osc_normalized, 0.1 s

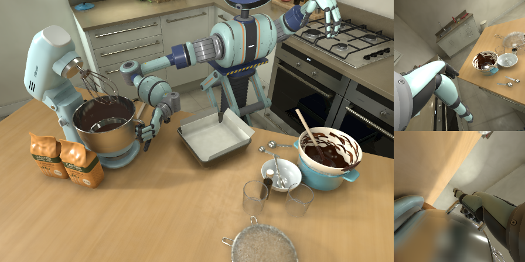R 366 -695 133, -13 -99 1, 99 -13 1, 0, tips 65 95 80, 22 52 76, 5 52 79, -12 49 75. L 469 -6 396, 0 0 -100, -100 -9 0, 96, tips 15 12 123, 21 -106 124, 4 -106 125, -13 -107 122. Camera 1122 -806 780, -67 33 -66, 47 88 -3

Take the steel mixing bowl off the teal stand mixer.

[-0.004, 0.007, 0.001, -0.001, 0.001, 0.021, 1.00, 0.000, 0.000, 0.000, 0.001, 0.009, 0.011, 0.000, 0.008, 0.012, 0.003, 0.006, 0.014, 0.000, 0.000, 0.000, 0.000, 0.000, 0.000, -1.00, 0.000, 0.000, 0.000, 0.000, 0.000, 0.000, 0.000, 0.000, 0.000, 0.000, 0.000, 0.000]
